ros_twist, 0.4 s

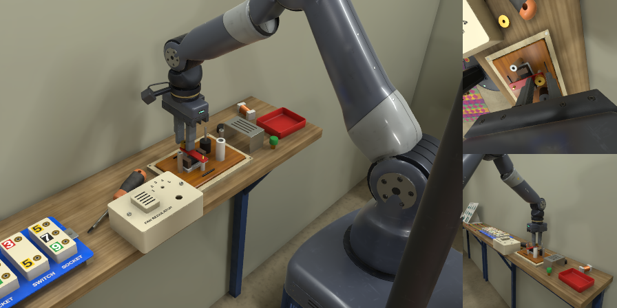R 560 101 68, 1 1 -100, 100 5 1, 27. Base. Camera -242 671 720, 61 -55 -57, -64 -76 4

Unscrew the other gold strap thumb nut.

twist: {linear: {x: 0.000, y: 0.001, z: 0.000}, angular: {x: 0.04, y: 0.01, z: -2.15}}
gripper: {position: 0.000}
cmd_vel: {linear: {x: 0.000, y: 0.000}, angular: {z: 0.000}}
